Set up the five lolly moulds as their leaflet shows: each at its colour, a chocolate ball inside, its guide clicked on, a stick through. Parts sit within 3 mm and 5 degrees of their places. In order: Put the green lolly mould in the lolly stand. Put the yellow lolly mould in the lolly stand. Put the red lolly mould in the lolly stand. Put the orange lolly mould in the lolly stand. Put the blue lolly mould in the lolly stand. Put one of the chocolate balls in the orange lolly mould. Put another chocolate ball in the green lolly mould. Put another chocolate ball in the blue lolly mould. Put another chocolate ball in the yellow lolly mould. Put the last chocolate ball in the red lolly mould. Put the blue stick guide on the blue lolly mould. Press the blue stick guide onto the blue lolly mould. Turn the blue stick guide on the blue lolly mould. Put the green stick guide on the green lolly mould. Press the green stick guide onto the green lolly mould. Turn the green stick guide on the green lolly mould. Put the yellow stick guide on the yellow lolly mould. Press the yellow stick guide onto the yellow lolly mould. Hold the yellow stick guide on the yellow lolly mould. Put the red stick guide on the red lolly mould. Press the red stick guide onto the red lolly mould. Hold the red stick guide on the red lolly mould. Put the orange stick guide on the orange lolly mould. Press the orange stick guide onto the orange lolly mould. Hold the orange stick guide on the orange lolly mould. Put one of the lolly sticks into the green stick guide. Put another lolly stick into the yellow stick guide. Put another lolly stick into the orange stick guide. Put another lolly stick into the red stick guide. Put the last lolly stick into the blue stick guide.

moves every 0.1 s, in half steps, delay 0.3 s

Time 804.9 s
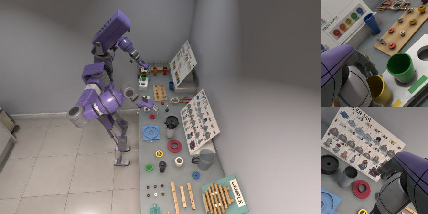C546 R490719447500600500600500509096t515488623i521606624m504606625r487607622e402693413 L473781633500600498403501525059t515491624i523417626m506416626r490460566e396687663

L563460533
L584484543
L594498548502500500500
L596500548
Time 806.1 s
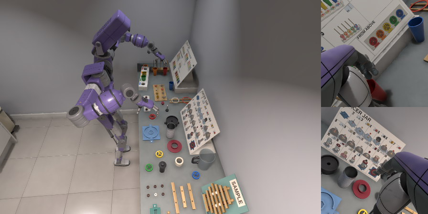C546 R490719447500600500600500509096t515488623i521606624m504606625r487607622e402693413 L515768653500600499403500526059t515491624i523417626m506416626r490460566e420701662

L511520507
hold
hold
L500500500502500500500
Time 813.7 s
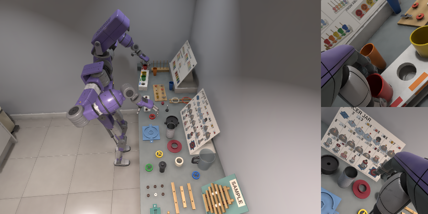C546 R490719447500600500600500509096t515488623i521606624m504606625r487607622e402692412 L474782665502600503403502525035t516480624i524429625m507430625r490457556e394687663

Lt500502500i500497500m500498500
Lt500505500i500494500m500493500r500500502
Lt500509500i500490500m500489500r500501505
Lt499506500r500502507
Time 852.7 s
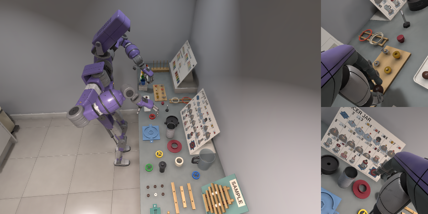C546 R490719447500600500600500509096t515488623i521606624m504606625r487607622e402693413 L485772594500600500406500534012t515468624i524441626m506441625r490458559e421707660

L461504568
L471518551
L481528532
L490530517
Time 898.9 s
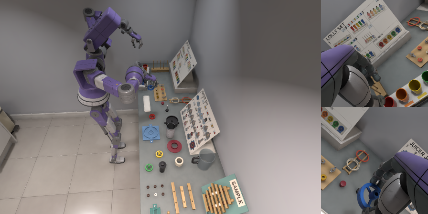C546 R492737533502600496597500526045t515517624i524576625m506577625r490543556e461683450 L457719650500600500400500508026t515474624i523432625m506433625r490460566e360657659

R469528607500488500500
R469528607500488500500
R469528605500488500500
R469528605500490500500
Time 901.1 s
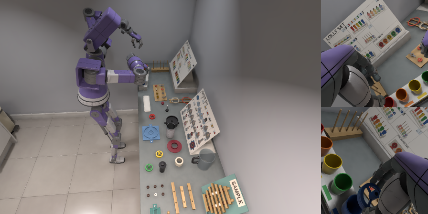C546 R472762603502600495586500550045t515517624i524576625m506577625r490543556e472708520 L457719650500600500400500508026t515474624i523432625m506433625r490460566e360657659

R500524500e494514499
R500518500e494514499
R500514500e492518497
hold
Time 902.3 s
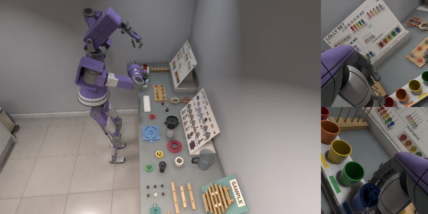C546 R472775603502600496586500550045t516516624i523577626m506576625r490543556e467722518 L457719650500600500400500508026t515474624i523432625m506433625r490460566e360657659

Rt500498500i500502500m500502500
Rt500498500i500503500m500503500
Rt500496500i500504500m500504500r500499503
Rt499497500r500499505
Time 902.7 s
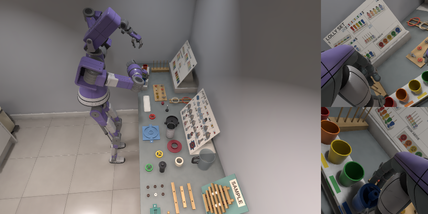C546 R472775603502600496586500550049t516514625i524578626m506578626r490543556e467722518 L457719650500600500400500508026t515474624i523432625m506433625r490460566e360657659

Rt499499500r500499505
Rr500499505
R502490500502500502500r500499505
R504470498506500503500r500499504
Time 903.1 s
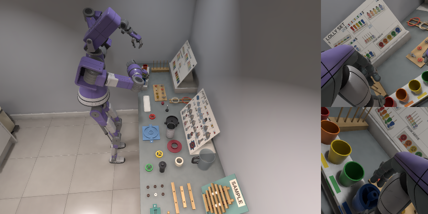C546 R472775603502600496586500550056t516511625i524582626m506582626r490542559e467722518 L457719650500600500400500508026t515474624i523432625m506433625r490460566e360657659

R506462499508500503500
R504476498
hold
hold
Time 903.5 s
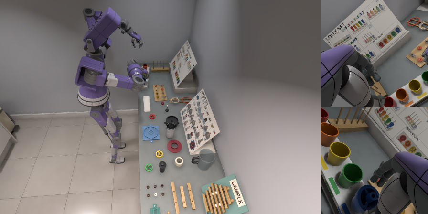C546 R472773603501600498586500550057t515511625i524583626m506583626r490541565e468721517 L457719650500600500400500508026t515474624i523432625m506433625r490460566e360657659

R480500482
R460500464
R462504464
R476506477
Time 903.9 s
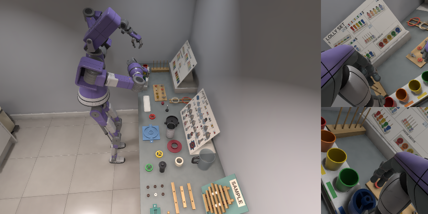C546 R473770603500600500586500550057t515511625i524583626m506583626r490540566e469720516 L457719650500600500400500508026t515474624i523432625m506433625r490460566e360657659

R491512491
R496518498
R500524500e492516499
R498532498
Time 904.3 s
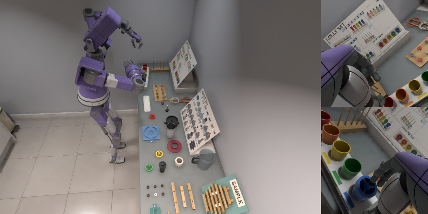C546 R466770597501600500586499550057t515511625i524583626m506583626r490540566e469721512 L457719650500600500400500508026t515474624i523432625m506433625r490460566e360657659

R498536498
R496540498
R496540498
R496536496
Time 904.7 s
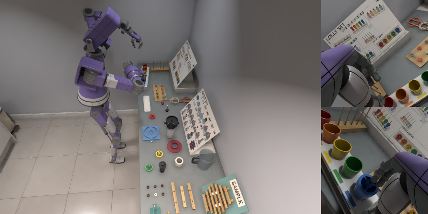C546 R466772597502600502586497550056t515511625i523582625m506583626r490540566e468723511 L456719649500600500400500508026t515474624i523432625m506433625r490460566e360657659

R498522496i502501502
R500506498i502501502
R500496500
R504490504
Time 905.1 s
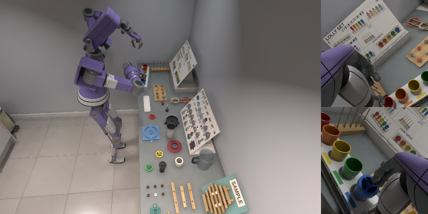C546 R466772597504600505586494550056t515511625i522582624m506583626r490540566e468724511 L456719649500600500400500508026t515474624i523432625m506433625r490460566e360657659

R522488520
R539492534498502504500
R531500529498514502500
R514504516500528502500i499499499
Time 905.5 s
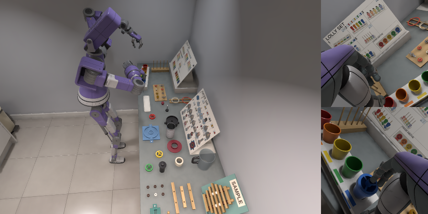C546 R466771597501600501586498550057t515511625i524583626m506583626r490540566e469722512 L457719650500600500400500508026t515474624i523432625m506433625r490460566e360657659

R503504506500536500500e483518530
R502504502500536500500
R502506502500536500500
R504506502500538498500
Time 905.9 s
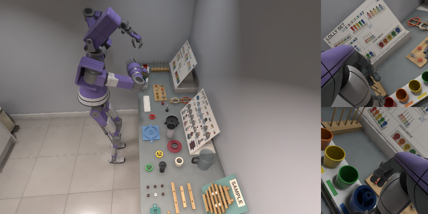C546 R471770602500600500591500542057t515511625i524583626m506583626r490540566e468721518 L457719650500600500400500508026t515474624i523432625m506433625r490460566e360657659

R504506504500538498500e484500535
R502508504500534500500e488490533
R502520502500522500500
R502530500
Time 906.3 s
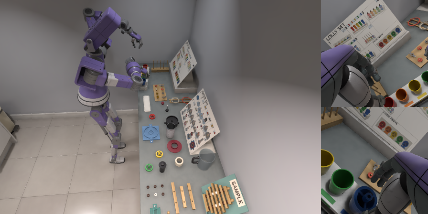C546 R472771602500600500599500517056t515511625i523582625m506583626r490540566e464724524 L457719650500600500400500508026t515474624i523432625m506433625r490460566e360657659

R500528498
R500518500
hold
hold
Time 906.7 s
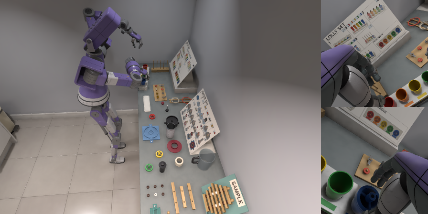C546 R472775603500600500600500500056t515511625i523582625m506583626r490540566e462724529 L457719650500600500400500508026t515474624i523432625m506433625r490460566e360657659

hold
Rt500503500i500497500m500497500
Rt500505500i500495500m500495500
Ri500495500m500495500
Rt500504500i500495500m500495500
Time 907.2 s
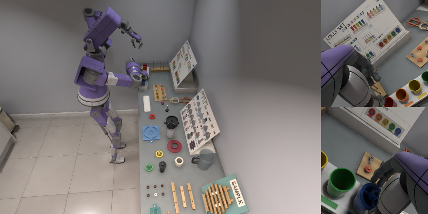C546 R472777603500600500600500500056t515511625i523582625m506583626r490540566e462724528 L457719650500600500400500508026t515474624i523432625m506433625r490460566e360657659

Rt500499500i501500500m500494500
Rt500501500m500499500
Rt500507499i500498500m500499499r500500499
Rt501512499i499495500m500497499r500500497
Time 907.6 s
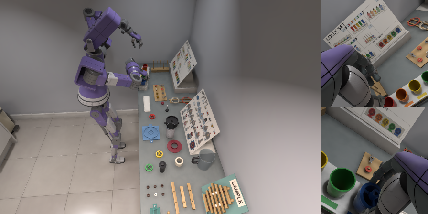C546 R472777603500600500600500500048t515514625i524577625m506577626r490540566e462724528 L457719650500600500400500508026t515474624i523432625m506433625r490460566e360657659

Rt501512498i499494499m500495498
R500494500m500494498r500500497
R500486500500498500500t500512498i499493499m500492498r500500497
R500484500500486500500m500493499
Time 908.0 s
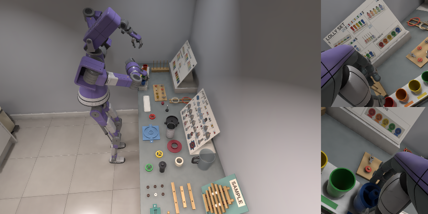C546 R472777603500600500600500500047t515516624i524577625m506577626r490540565e462724528 L457719650500600500400500508026t515474624i523432625m506433625r490460566e360657659

R500490500500474500500r500501497
R500494500500468500500
R500494500500468500500
R500494500500466502500r500501497
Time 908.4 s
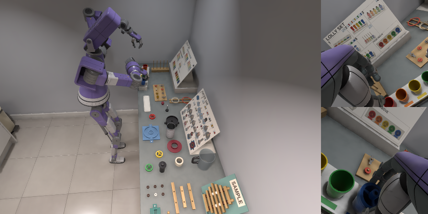C546 R472775603500600500600500504045t515516624i524576625m506576625r490540561e463723528 L457719650500600500400500508026t515474624i523432625m506433625r490460566e360657659

R500494500500466502500
R500492500500466500500e513494473
R500494500500468500500e507506473
R500494498500468500500e503514470
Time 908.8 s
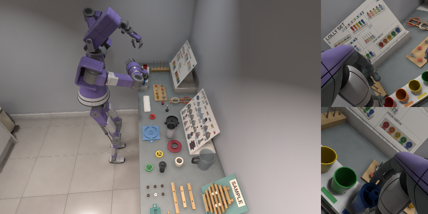C546 R472774603500600500596500527045t515516624i524576625m506576625r490542558e466720523 L457719650500600500400500508026t515474624i523432625m506433625r490460566e360657659

R500494500500468500500
R500496500500480500500
hold
hold
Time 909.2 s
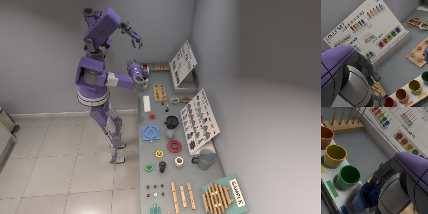C546 R472772603500600500588500548045t515516624i524576625m506576625r490542556e468720517 L457719650500600500400500508026t515474624i523432625m506433625r490460566e360657659

hold
R498512498502498500500
R498522496504496498500
R498524496
